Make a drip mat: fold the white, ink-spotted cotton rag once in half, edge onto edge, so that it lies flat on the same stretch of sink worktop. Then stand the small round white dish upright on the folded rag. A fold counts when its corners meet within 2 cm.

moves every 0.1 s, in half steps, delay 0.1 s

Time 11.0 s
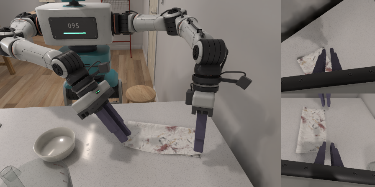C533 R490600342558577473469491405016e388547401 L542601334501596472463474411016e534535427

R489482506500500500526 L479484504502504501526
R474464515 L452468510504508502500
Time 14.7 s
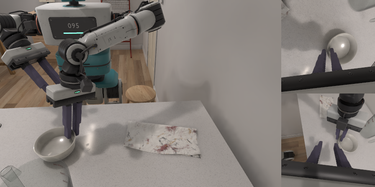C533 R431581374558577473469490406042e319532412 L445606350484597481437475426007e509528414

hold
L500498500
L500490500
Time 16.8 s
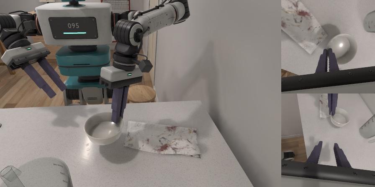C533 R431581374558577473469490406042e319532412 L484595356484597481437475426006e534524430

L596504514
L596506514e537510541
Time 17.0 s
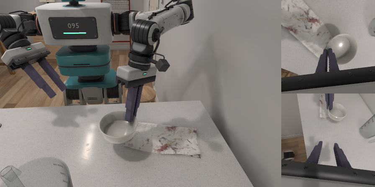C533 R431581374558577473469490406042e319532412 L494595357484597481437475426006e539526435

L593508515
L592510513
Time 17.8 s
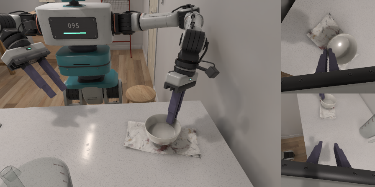C533 R431581374558577473469490406042e319532412 L527603362484597482437476426006e550534449

L498514499
L498508499
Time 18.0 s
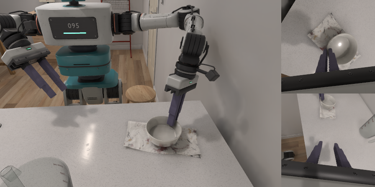C533 R431581374558577473469490406042e319532412 L527605362484597482437476426006e551535449

hold
hold
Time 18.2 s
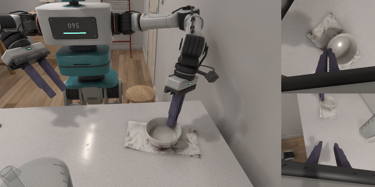C533 R431581374558577473469490406042e319532412 L527606362484597481437476426006e551535449

hold
L500500500500500500522
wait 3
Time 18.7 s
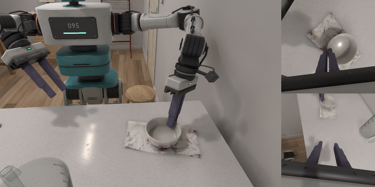C533 R431581374558577473469490406042e319532412 L527606362484597481437476426006e551536449

hold
hold
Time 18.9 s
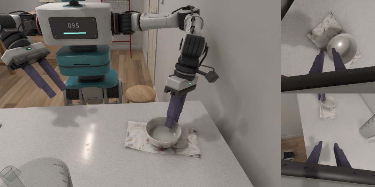C533 R431581374558577473469490406042e319532412 L527606362484597481437476426028e551536449

L501492503500500500506
L505476504e500488504
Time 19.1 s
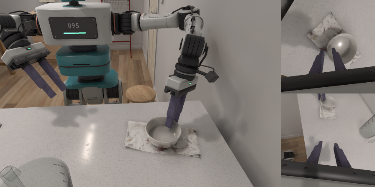C533 R431581374558577473469490406042e319532412 L527606362484597481437476426028e551536449

L508454508e501480509
L510434513e503480514
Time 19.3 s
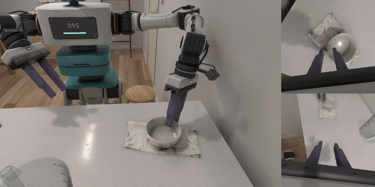C533 R431581374558577473469490406042e319532412 L527604363484597481437476426034e551534449

L513420516e502478516
L515412517e500476511
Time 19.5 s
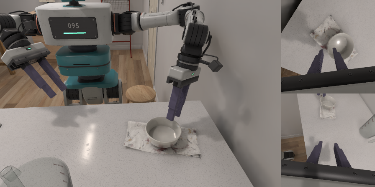C533 R431581374558577473469490406042e319532412 L528596364484597481437476426034e551532451

L513412516e498476510
L513420516e496476505
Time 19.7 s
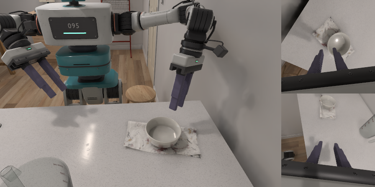C533 R431581374558577473469490406042e319532412 L530586366484597481437475426034e551530453

L510434513e494478504
L507450509
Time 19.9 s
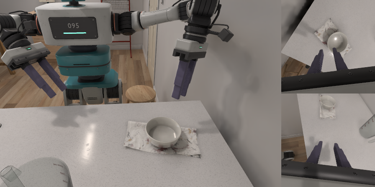C533 R431581374558577473469490406042e319532412 L531577368484597481437475426034e551527454

L506468507
L503486503
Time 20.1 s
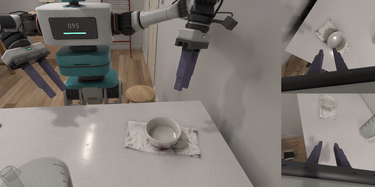C533 R431581375558577473469490406042e319533412 L532571369484597481437476426034e550525454

L500498500
hold
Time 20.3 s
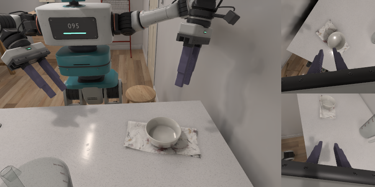C533 R431581374558577473469490406042e319533412 L533570369484597481437476426034e550524454

hold
hold
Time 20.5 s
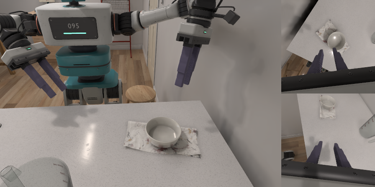C533 R431581374558577473469490406042e319533412 L533570369484597481437476426034e550524454

hold
hold
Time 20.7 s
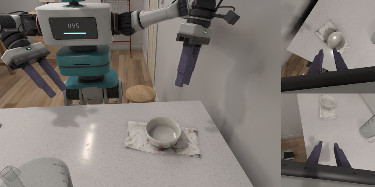C533 R431581374558577473469490406042e319533412 L533570369484597481437476426034e550524454

hold
hold
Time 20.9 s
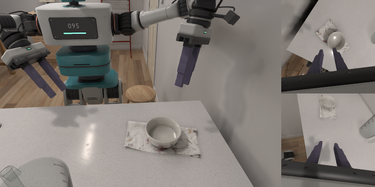C533 R431581374558577473469490406042e319533412 L533570369484597481437476426034e550524454

hold
hold
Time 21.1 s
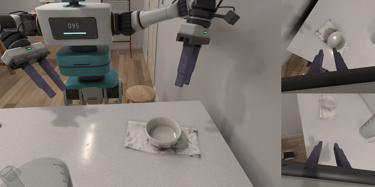C533 R431581374558577473469490406042e319533412 L533570369484597481437476426034e550524454

done
